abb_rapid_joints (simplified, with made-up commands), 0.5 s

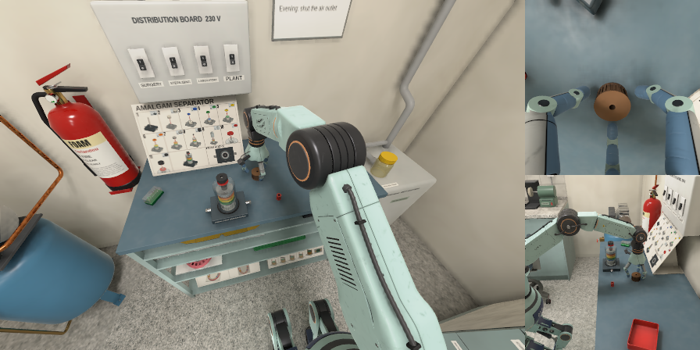R joints -10 39 62 -2 68 1, 599 107 34, 0 1 -100, 99 16 0, 73, tips 0 -45 146, 39 22 146, -39 22 146. Torso joints 161. Base. Head -11 46. Camera 60 194 573, 68 -14 -72, -20 -98 0
MoveAbsJ [-10.0,38.9,62.1,-1.7,67.9,1.0], v10, fine, tool0;
g_MoveTo 73.3;
Set_thumb [0.0,-44.6,146.1];
Set_index [39.0,22.2,146.4];
Set_middle [-38.5,22.2,146.1];
Set_torso [161.2];
Set_base [0.0,0.0,0.0];
Set_head [-11.5,45.9];

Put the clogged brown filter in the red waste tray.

g_MoveTo 58.7;
Set_thumb [0.0,-36.6,146.1];
Set_index [32.1,18.8,146.5];
Set_middle [-31.8,18.8,146.1];
Set_head [-11.6,45.9];
